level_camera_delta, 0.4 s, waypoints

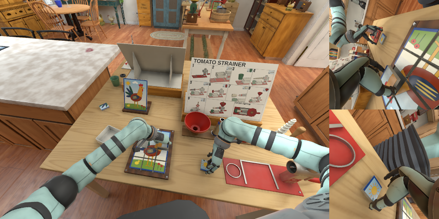R 206 607 238, -28 96 10, -32 0 -95, 47, tips 13 -1 104, 13 80 105, 5 36 63. L 2 597 340, 5 93 36, -99 0 15, 31, tips 14 -9 105, 13 -69 105, 5 -38 52. Base. Camera 644, 1 72 69, 100 -1 0

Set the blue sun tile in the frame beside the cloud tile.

R500503500500500500499t500501500i500500500m500499500 L501503501501501504485t501488499i501511499m500500500 B500500500
